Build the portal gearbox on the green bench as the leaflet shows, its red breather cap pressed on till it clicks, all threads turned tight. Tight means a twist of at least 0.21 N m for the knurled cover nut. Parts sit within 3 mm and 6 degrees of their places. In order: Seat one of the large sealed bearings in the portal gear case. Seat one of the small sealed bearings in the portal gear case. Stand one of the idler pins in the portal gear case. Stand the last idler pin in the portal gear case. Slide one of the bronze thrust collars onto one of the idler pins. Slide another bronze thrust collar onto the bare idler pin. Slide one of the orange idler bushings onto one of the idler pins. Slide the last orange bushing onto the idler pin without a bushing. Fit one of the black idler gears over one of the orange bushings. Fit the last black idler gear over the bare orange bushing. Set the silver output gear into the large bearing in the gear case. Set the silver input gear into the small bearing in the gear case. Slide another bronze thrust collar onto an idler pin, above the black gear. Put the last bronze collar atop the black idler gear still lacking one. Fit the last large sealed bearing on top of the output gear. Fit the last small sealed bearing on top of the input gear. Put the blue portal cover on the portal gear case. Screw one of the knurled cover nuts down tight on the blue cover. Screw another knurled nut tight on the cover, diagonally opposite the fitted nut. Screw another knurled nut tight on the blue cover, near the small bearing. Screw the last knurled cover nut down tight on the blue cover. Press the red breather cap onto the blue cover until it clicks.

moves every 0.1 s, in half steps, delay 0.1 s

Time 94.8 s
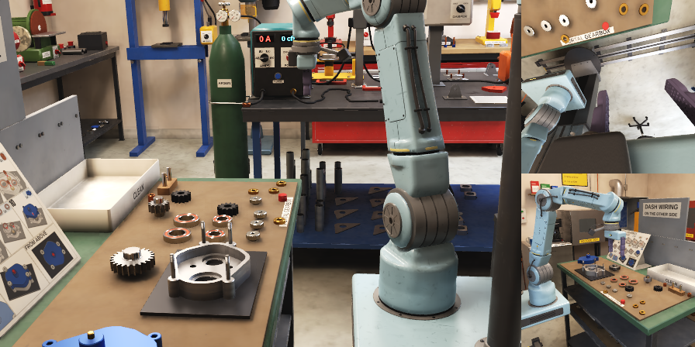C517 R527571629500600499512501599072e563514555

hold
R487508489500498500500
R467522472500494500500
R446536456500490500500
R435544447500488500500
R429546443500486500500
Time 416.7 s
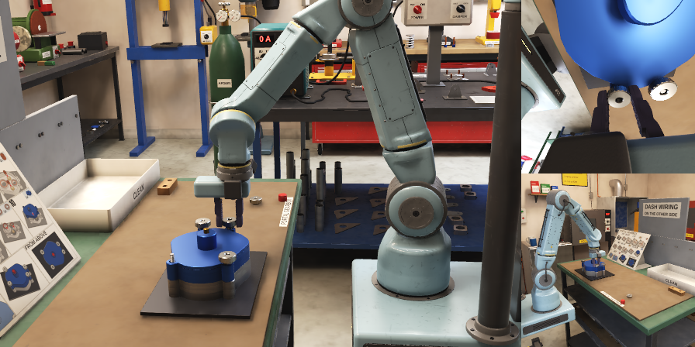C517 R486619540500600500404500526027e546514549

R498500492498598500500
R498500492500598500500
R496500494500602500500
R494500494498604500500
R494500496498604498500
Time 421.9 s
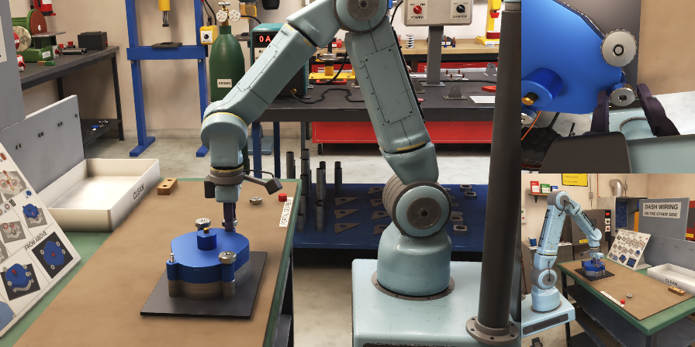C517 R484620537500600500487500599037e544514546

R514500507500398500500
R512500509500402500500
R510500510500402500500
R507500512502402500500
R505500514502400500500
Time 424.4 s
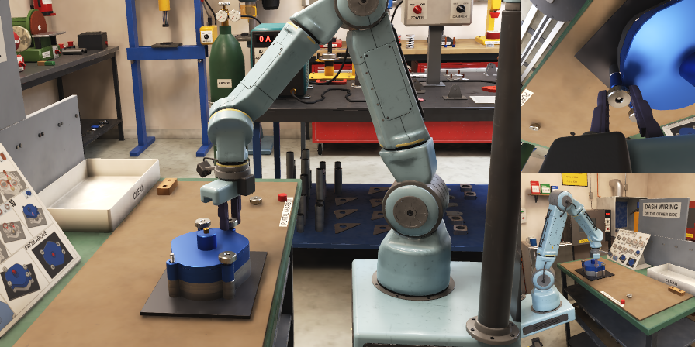C517 R485619543500600500429500430027e546514553

R506500490498598500500
R504500490500598500500
R502500490500598500500
R500500490498598500500
R500500490498600500500
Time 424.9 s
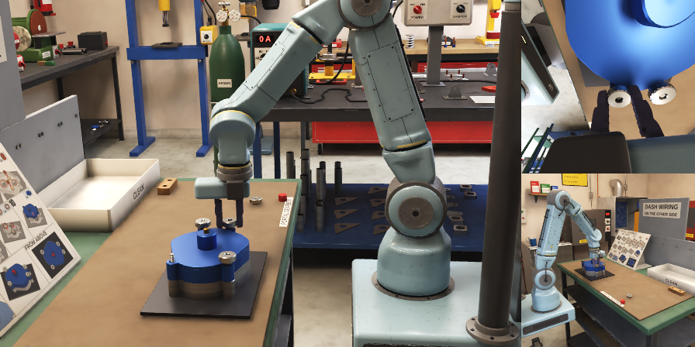C517 R486620541500600500401500515027e546514549

R498500490500598500500
R496500492500600500500
R496500492500600500500
R494500494500602500500
R494500496498604500500
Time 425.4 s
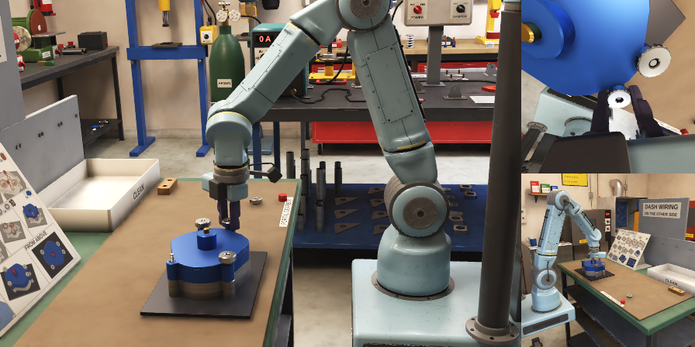C517 R484620538500600501454499589027e545514546

R492500498498604500500
R492500500498604498500
R494500502498604498500
R494500504498606500500
R494500506498610500500
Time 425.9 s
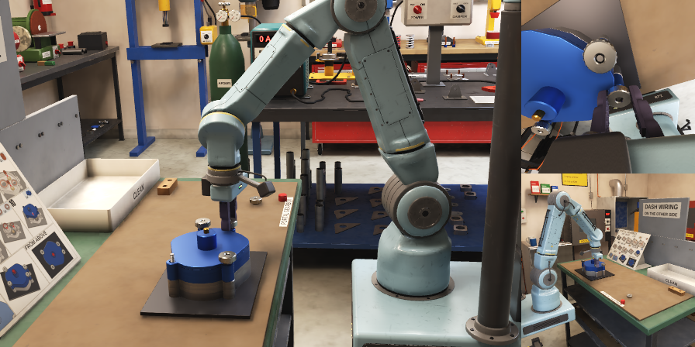C517 R481620539500600501548499588027e542515543

R496500506498610498500
R498500508498610500500
R500500508498610500500
R502502510498612500500
R504502510496612500500
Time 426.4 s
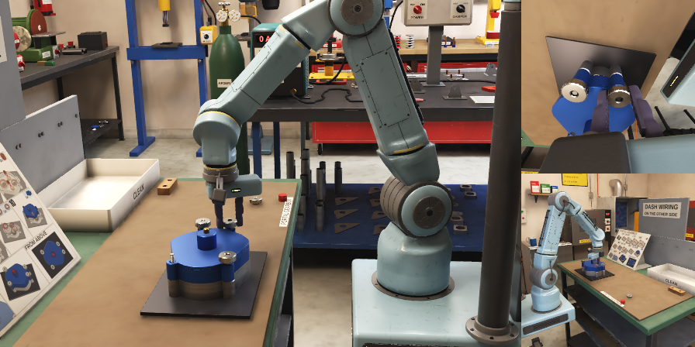C517 R479620542500600501600500503027e541515540

R506502508496608500500
R508502506498606500500
R510502506498606500500
R510502504498606500500
R512502501498608500500
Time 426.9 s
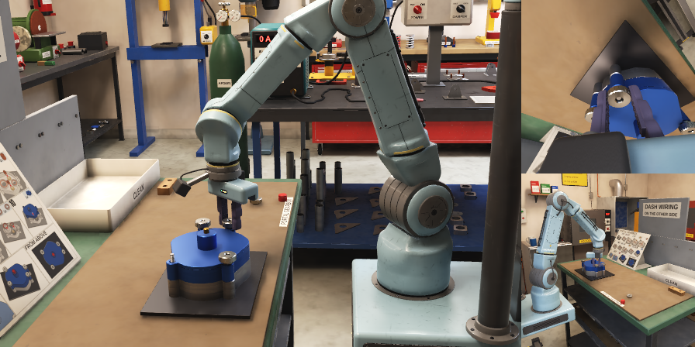C517 R481620544500600500554500416027e543515537

R512502499498606500500
R512502497498602500500
R508502498498576500500
R504502498498534500500
hold
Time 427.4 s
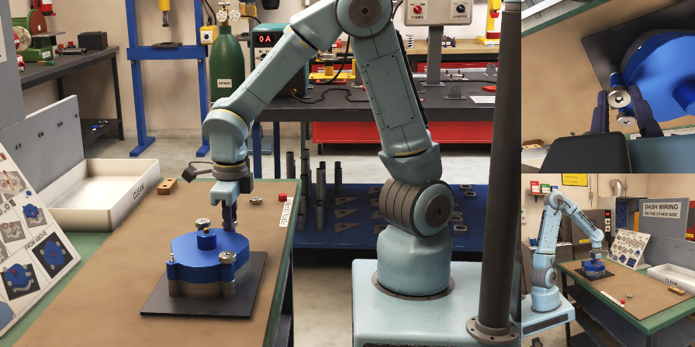C517 R484620545500600500473500404027e545515535

R500500498500500500500
hold
hold
R500500500500500500510
hold
hold
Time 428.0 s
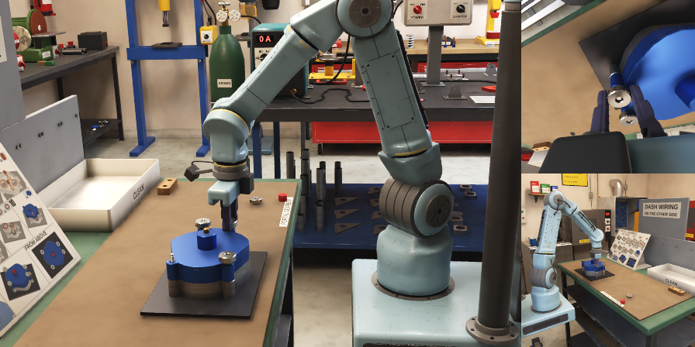C517 R484620545500600500472500404037e545515535

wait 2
R500500500
R500500504
R496500506500472500500
R490500506500430500500
R486502503500404500500
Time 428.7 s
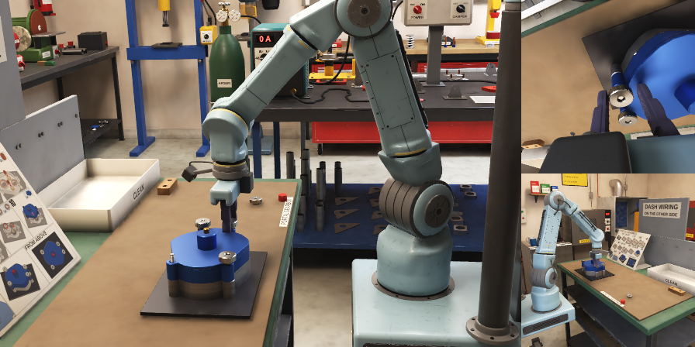C517 R483620546500600500497500400037e544515536

R486500497500396500500
R486500493500394500500
R486500491500394500500
R487500489502392500500
R491500486502390500500
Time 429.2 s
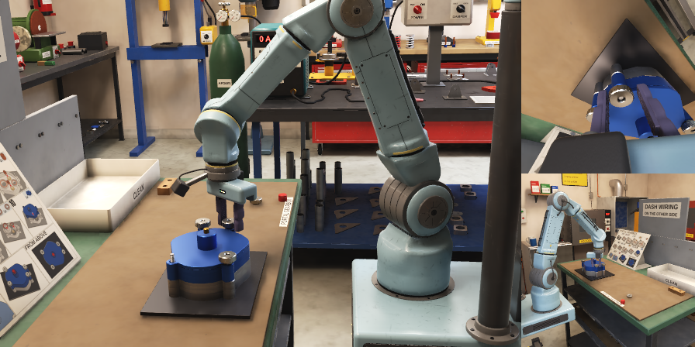C517 R479620544500600500582500443037e541515539

R495500484500388500500
R497500484500388500500
R501500484500390500500
R505500484502388500500
R509500486502390500500
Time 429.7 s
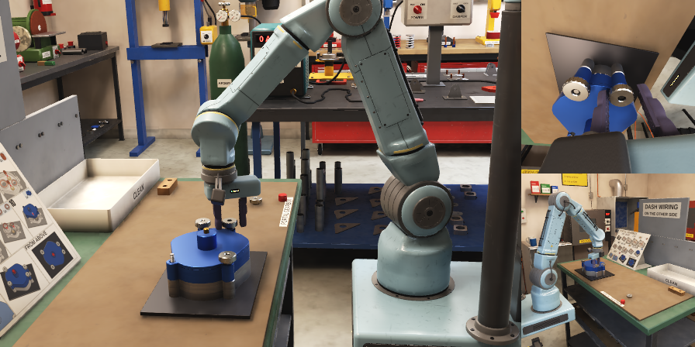C517 R479620539500600500589500545037e541515542

R511500485500388500500
R514500489500390500500
R514500493502392500500
R516500495502394500500
R516500499500394500500
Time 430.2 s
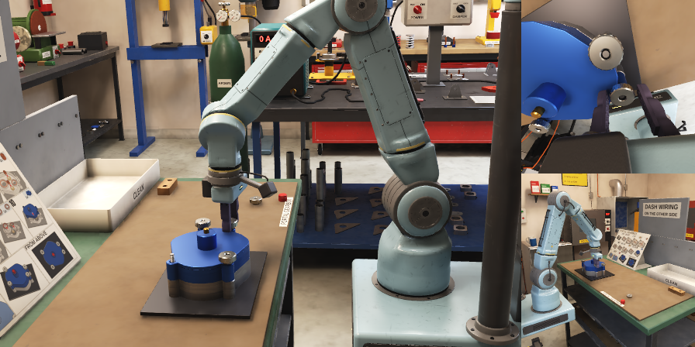C517 R483620537500600501506499600037e543514545

R516500503500396500500
R514500505502400500500
R512500509502398500500
R511500512500402500500
R509500514500404500500
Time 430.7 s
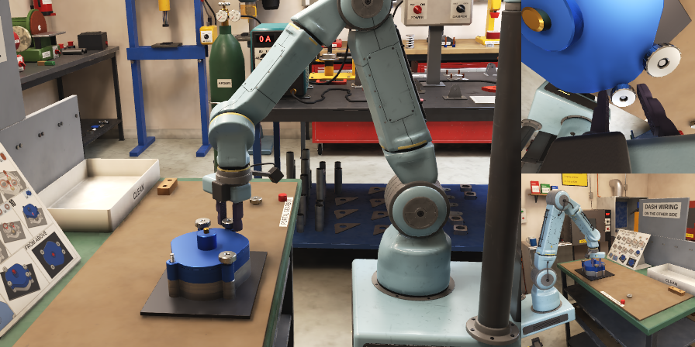C517 R486620539500600500421500561037e546514548

R507500514500402500500
R505500514500400500500
R501500514500402500500
R499500514500402500500
R495500514500402500500
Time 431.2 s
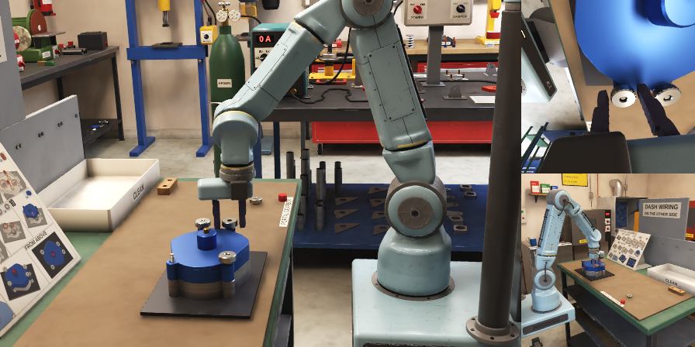C517 R487620542500600500404500473037e547513551

R493500514502402500500
R491500512502402500500
R488500509500400500500
R486500505500406500500
R490500500500440500500
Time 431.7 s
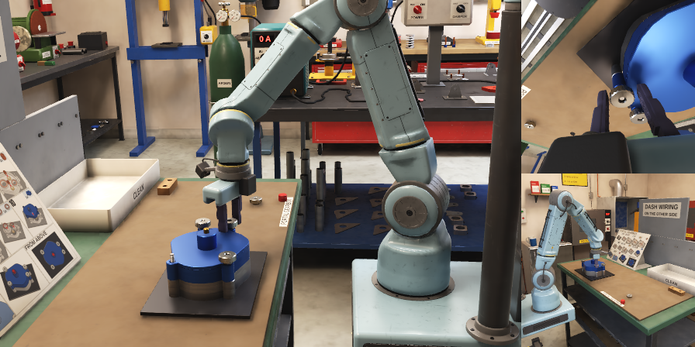C517 R485620545500600500463500407037e545514556

R496500496500478500463
hold
R500500498
hold
hold
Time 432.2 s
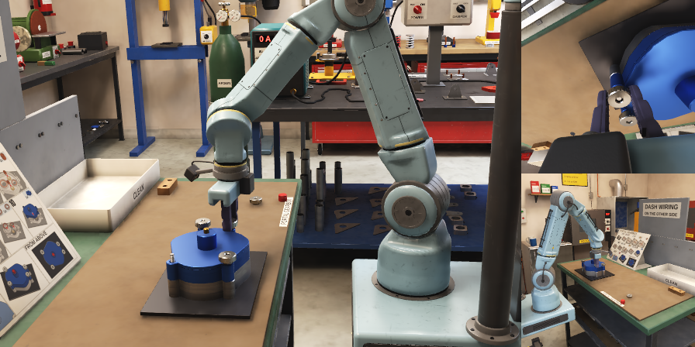C517 R484620545500600500473500404027e544515556

hold
R500500500500508500500
R504500498498544500500
R508500496498582500500
R510500494498600500500
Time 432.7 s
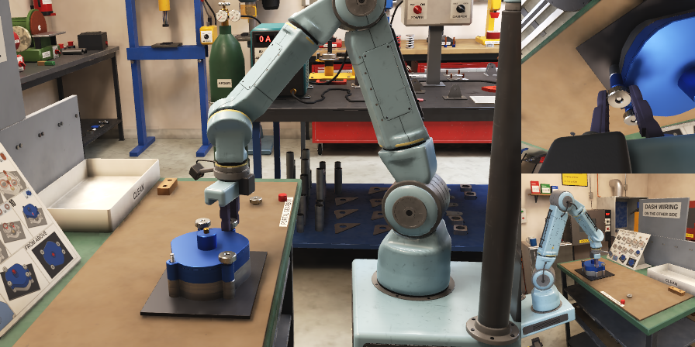C517 R485620544500600500443500418027e545514554

R508500492498600500500
R506500490498600500500
R504500490500598500500
R504500490500600500500
R502500490500600500500
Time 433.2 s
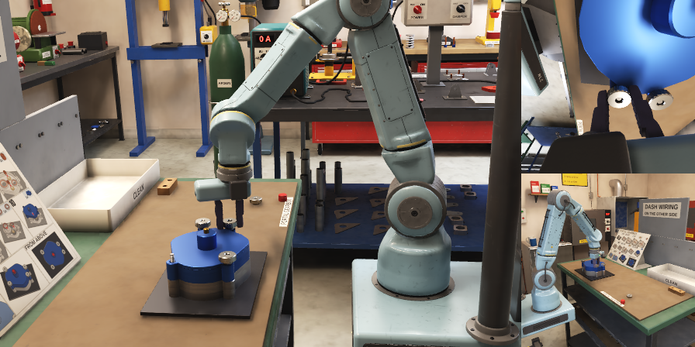C517 R486620541500600500400500497027e546514550

R500500490498600500500
R498500490498600500500
R496500492500602500500
R496500494500600500500
R494500494500604500500
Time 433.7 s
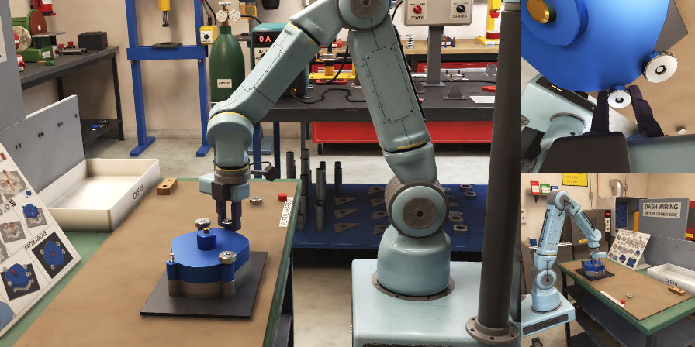C517 R484620538500600500440500580027e545514547

R494500496500602500500
R492500498500602500500
R492500500498604500500
R492500502498608500500
R492500504498610498500
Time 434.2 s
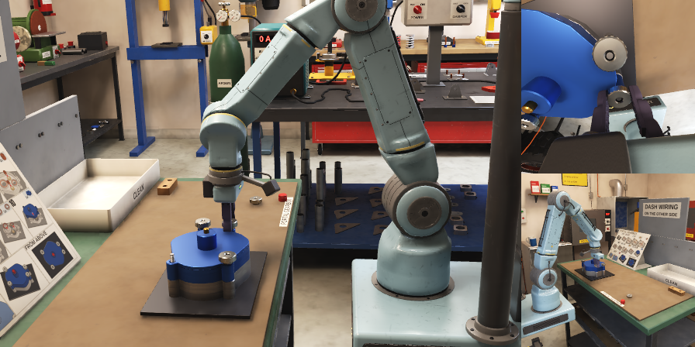C517 R481620538500600501534499594027e543515544

R494500506498608498500
R496500508498608500500
R498500508498610500500
R498500510498608500500
R502500510498608500500
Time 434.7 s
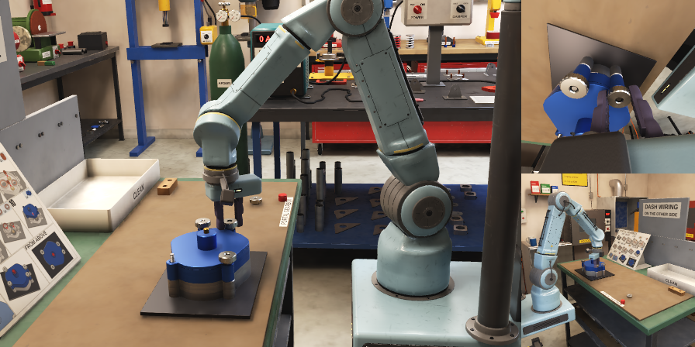C517 R479620541500600501598500520027e541515541

R502500510498610500500
R506500510498608500500
R506500508498608500500
R508500508498608500500
R510500506498606502500
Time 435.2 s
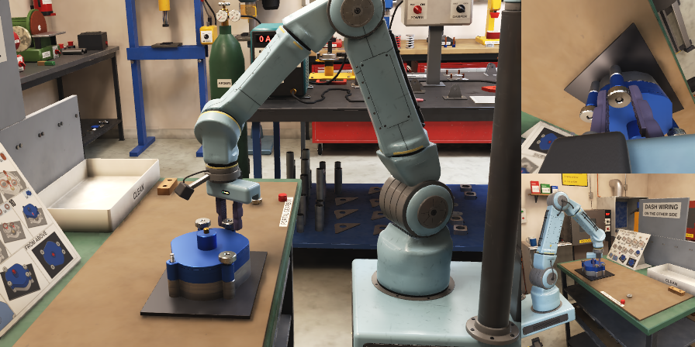C517 R481620544501600500567500426027e542515538

R510500504498608502500
R512500501498606500500
R510500500498584500500
R504500500498544500500
hold
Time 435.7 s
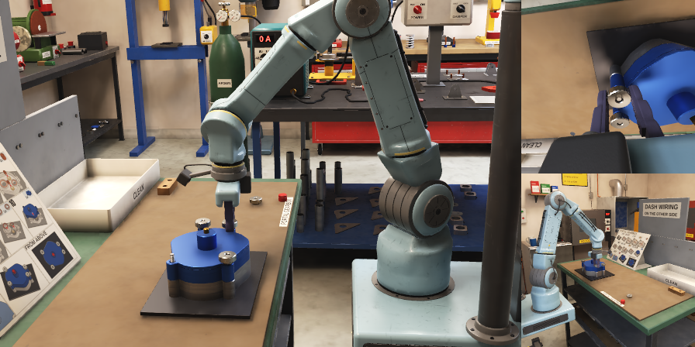C517 R483620545500600500495500400027e544515535

hold
R500500500500514500500
R502500500500524500500
R502500500500518500500
hold
